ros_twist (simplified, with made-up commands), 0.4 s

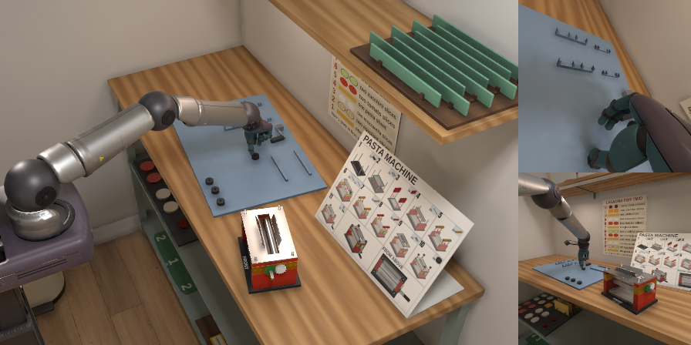R 749 311 40, -1 1 -100, 69 72 0, 35, tips 16 22 125, 23 72 125, 6 72 125, -10 40 66, -22 39 59. Base. Camera 64 -1123 1290, 33 68 -65, 89 -45 -1

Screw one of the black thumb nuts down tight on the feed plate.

twist: {linear: {x: -0.034, y: -0.033, z: 0.035}, angular: {x: 0.00, y: -0.01, z: 0.00}}
gripper: {position: 0.036}
thumb: {thumb_x: 0.000, thumb_y: 0.000, thumb_z: 0.000}
index: {index_x: 0.000, index_y: 0.000, index_z: 0.000}
middle: {middle_x: 0.000, middle_y: 0.000, middle_z: 0.000}
ring: {ring_x: 0.000, ring_y: 0.000, ring_z: 0.000}
little: {little_x: 0.000, little_y: 0.000, little_z: 0.000}
cmd_vel: {linear: {x: 0.000, y: 0.000}, angular: {z: 0.000}}
